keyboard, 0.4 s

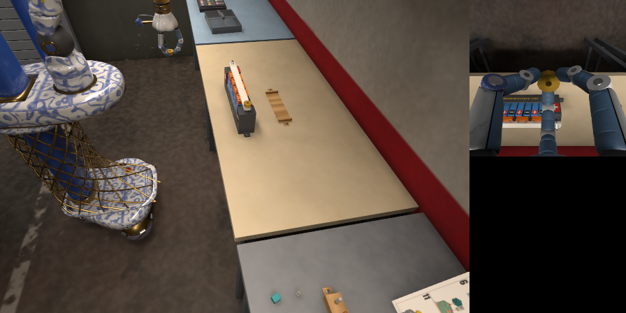R -244 536 1026, 0 100 0, 33 0 95, 23, tips 0 -19 146, 17 10 146, -17 11 146. Base. Camera 1607, 2 75 66, 100 -3 0

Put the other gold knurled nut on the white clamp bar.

> x15 B 73 4 -0.1
